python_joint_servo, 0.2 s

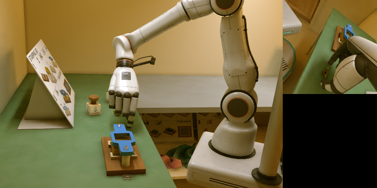R joints 1 9 115 5 94 -158, 437 99 34, -1 -1 -100, -44 90 0, 30, tips 21 30 177, 21 102 178, 9 62 105, -14 58 94, -30 56 85. Torso joints 416. Base. Camera 39 1063 467, 33 -89 -30, -93 -37 7
arm.servo_j([0.021, 0.156, 2.000, 0.080, 1.633, -2.763])
arm.gripper.move(0.030)
arm.move_thumb(0.021, 0.030, 0.177)
arm.move_index(0.021, 0.102, 0.178)
arm.move_middle(0.009, 0.062, 0.105)
arm.move_ring(-0.014, 0.058, 0.094)
arm.move_little(-0.030, 0.056, 0.085)
torso.move(0.416)
base.move(0.000, 0.000, 0.000)

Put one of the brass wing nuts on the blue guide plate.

arm.servo_j([0.021, 0.167, 2.013, 0.097, 1.603, -2.766])
arm.move_index(0.022, 0.102, 0.178)
arm.move_middle(0.009, 0.062, 0.106)
base.move(0.000, 0.000, -0.001)
